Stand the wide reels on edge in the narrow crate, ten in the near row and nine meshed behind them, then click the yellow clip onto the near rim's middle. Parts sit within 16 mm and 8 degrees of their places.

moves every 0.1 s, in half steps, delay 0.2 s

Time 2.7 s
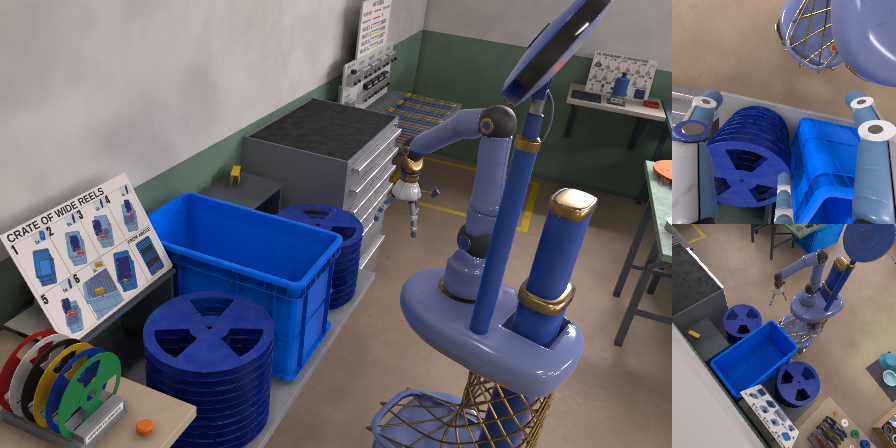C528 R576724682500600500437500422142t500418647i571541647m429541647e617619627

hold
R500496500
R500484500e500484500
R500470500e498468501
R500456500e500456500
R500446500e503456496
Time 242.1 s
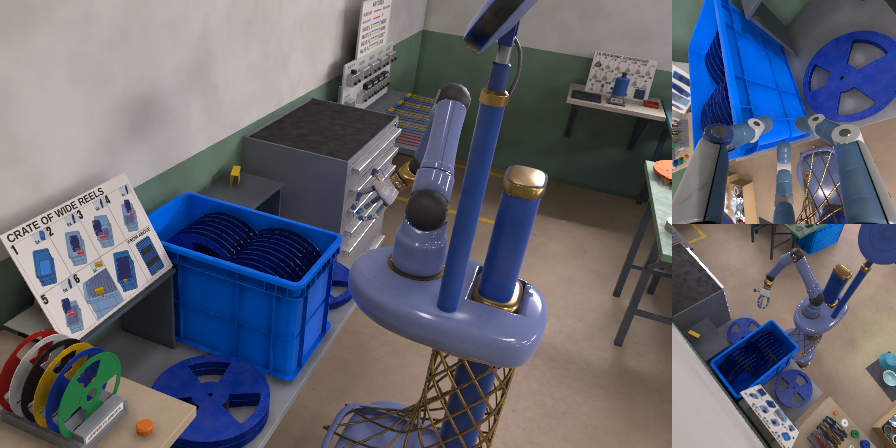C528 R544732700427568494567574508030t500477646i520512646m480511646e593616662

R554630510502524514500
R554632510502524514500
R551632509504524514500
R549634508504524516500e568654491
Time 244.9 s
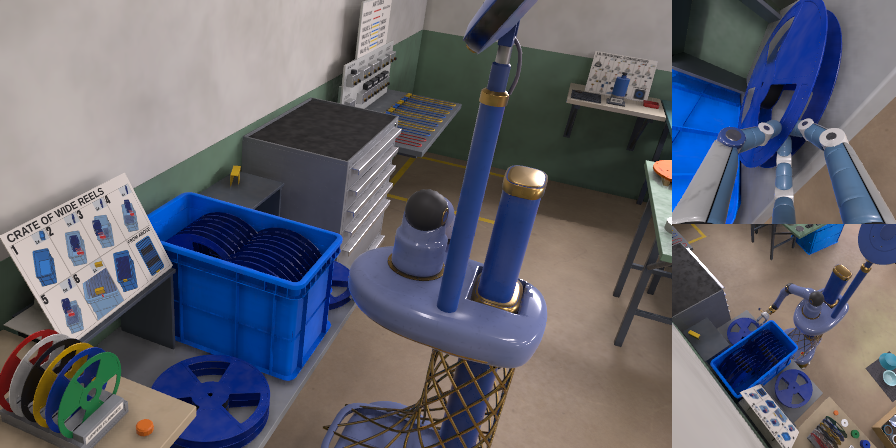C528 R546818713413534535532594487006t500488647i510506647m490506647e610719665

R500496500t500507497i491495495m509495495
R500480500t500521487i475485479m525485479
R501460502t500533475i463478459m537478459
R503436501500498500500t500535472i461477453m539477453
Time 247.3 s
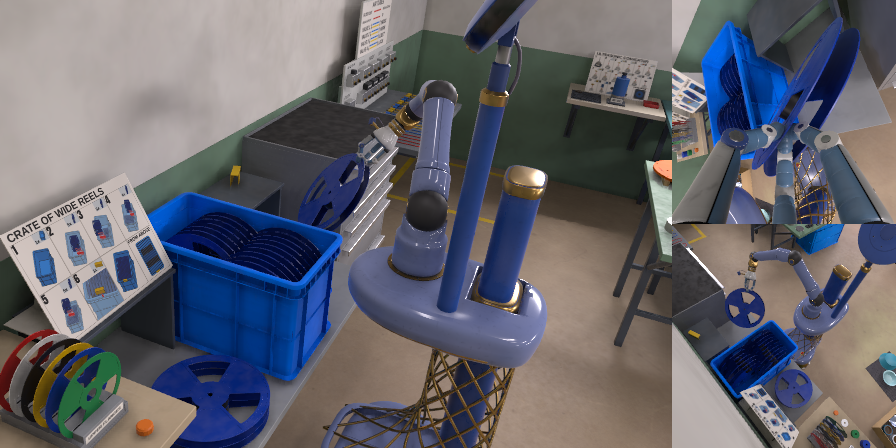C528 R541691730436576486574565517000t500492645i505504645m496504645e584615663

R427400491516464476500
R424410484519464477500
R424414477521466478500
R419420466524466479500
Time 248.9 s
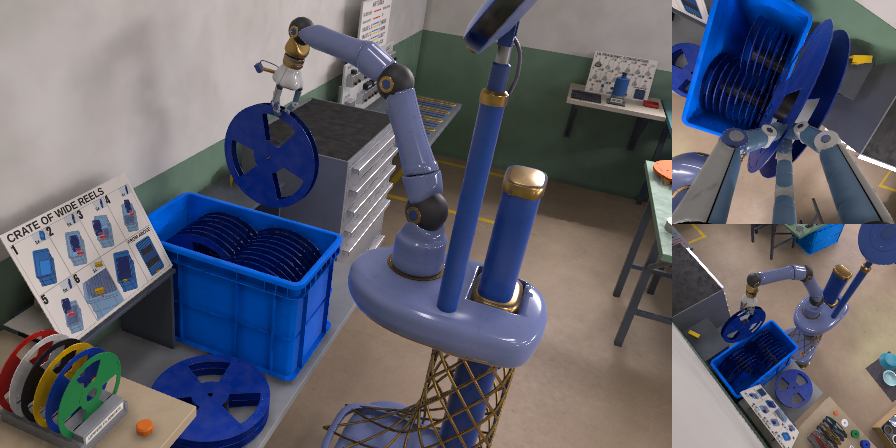C528 R470644685480597512546499589000t500492645i505503645m496503645e548600632

R426500388506494504500e481498471
R433502396506496504500e476502473
R439504404506496504500
R447506418505496502500
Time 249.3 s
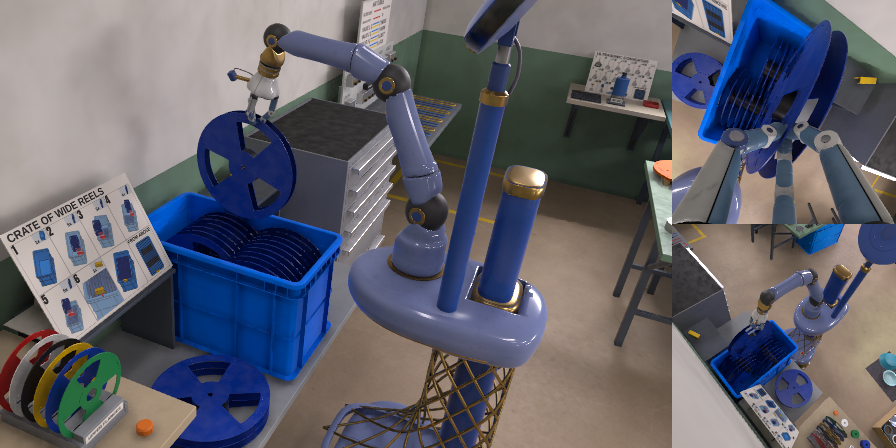C528 R455644661478596517543494590000t500492645i505503645m496503645e544598623

R454508430505496502500
R464514444
R472514453503498503500
R479512465
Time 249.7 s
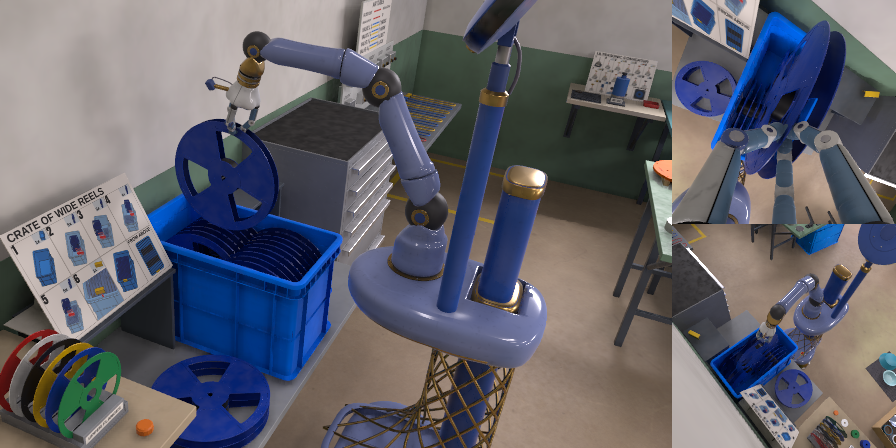C528 R445646646477595520541491591000t500492645i505503645m496503645e538600619

R486510476503498501500
R493504488
hold
hold
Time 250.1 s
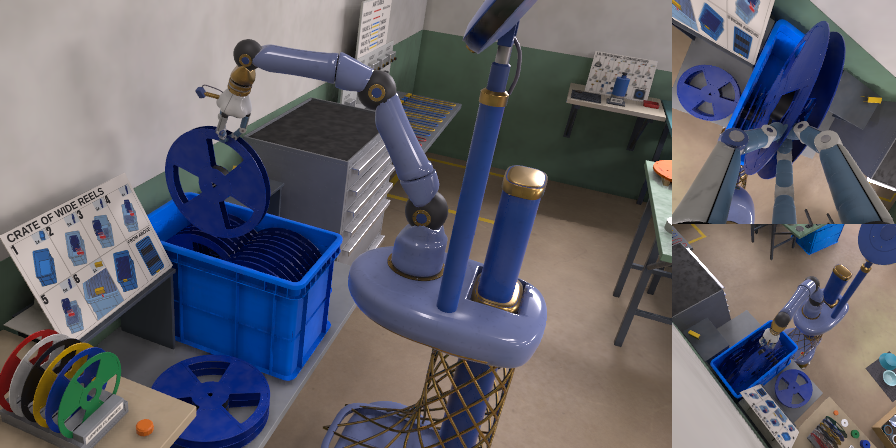C528 R439649638476595521540490591000t500492645i505503645m496503645e535601616

hold
hold
R496510506
R488522512
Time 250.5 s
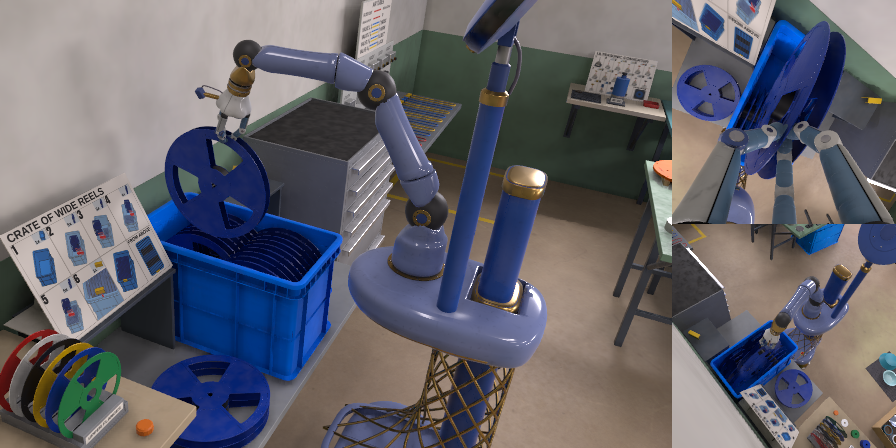C528 R439649638475595521540490591000t500492645i505503645m496503645e535601616

R480538519
R473552524
R468568526501498502500
R462580529
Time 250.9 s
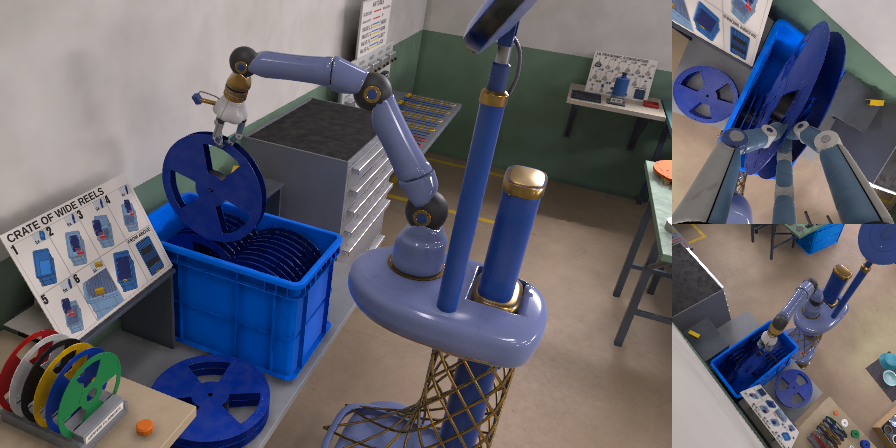C528 R436655641476595521540490591000t500492645i505503645m496503645e533603617

R462588524
R466592518
R474596511
R482598508e475528517
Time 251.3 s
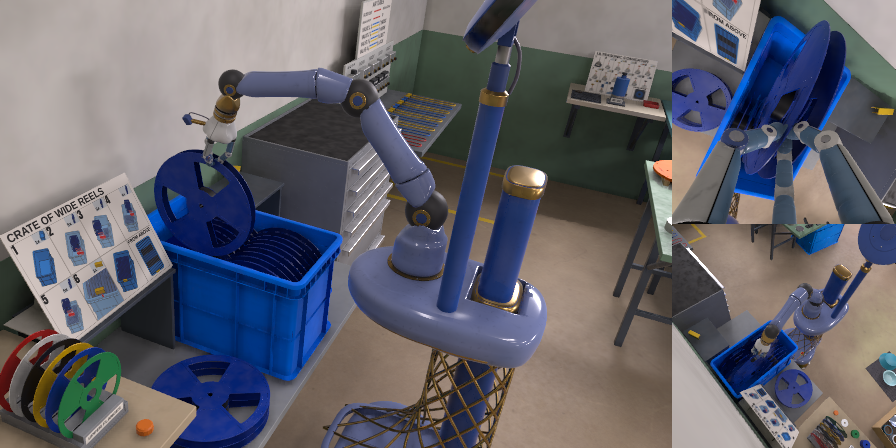C528 R428673646476595521539490592000t500492645i505503645m496503645e525609621

R486600504e476526516
R491598504
R492600501
R492600501
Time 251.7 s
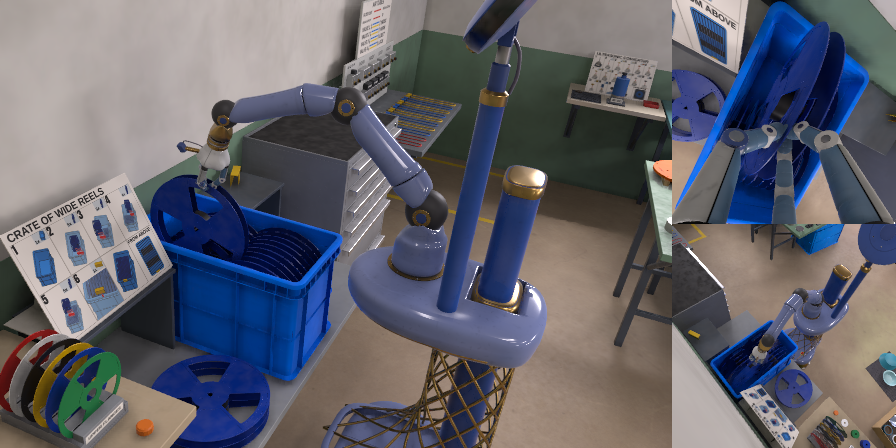C528 R425691648475595521539490592000t500492645i505503645m496503645e519615624

R494602502
R496600502
R498600501
R499596498
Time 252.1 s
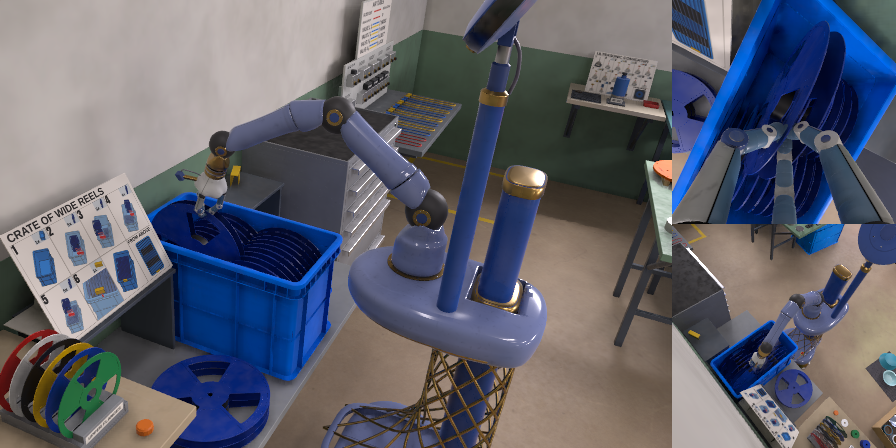C528 R423715649475595521539490592000t500492645i505503645m496503645e513622625

R503580501
R504560505503500501500
R506544508504500500500
R503534507e491518504
